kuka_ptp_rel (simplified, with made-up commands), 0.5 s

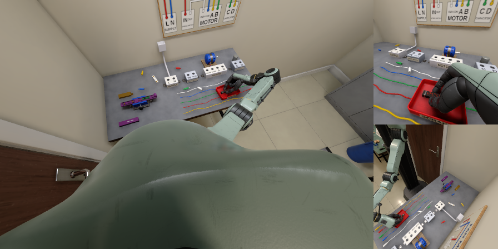R joints 59 49 42 47 -98 -47, 541 -426 826, -6 54 -84, 100 8 -1, 3, tips 20 40 149, 21 72 150, 8 53 82, -13 50 73. Torso joints 557. Base. Camera 86 -16 1512, 38 -11 -92, -27 -96 0

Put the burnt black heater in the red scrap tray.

PTP_REL {A1 0.03, A2 -0.02, A3 -0.13, A4 -0.01, A5 0.09, A6 -0.13}
GRIP(5.9)
SET_thumb({thumb_x -1.1, thumb_y -5.4, thumb_z 1.3})
SET_index({index_x -0.4, index_y 5.7, index_z 1.2})
